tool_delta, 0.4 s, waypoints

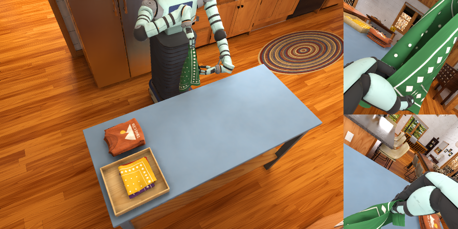R 150 917 1138, 16 97 -19, 12 -21 -97, 0, tips 13 36 105, 17 44 106, 4 39 105. L 226 1142 1186, -84 18 51, 52 0 86, 15, tips 13 -26 104, 18 -53 105, 3 -54 105. Base. Camera 2098, 2 82 57, 100 -3 0

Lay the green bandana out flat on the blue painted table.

R500500500t501520492i499483493m500494497 L500500500500500500495t500499501i499501501m500503500 B500500500
